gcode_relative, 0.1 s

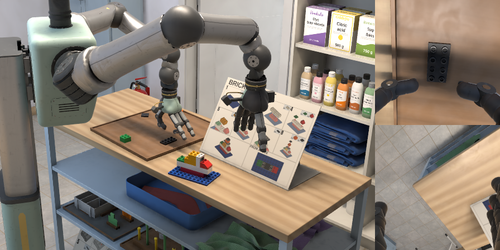R 550 -301 1143, 0 0 -100, 0 100 0, 126, tips 0 -75 145, 23 74 147, 0 74 147, -23 74 147. L 460 302 911, 0 -1 -100, -49 87 -1, 43, tips 0 31 128, 23 -102 129, 0 -29 130, -23 -103 129. Base. Camera -65 -1720 1835, 26 88 -39, 96 -28 1

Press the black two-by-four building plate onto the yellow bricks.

T2 G91 G1 X-0.4 Y-0.6 Z-8.1 A0.0 B0.0 C0.0 S42.4
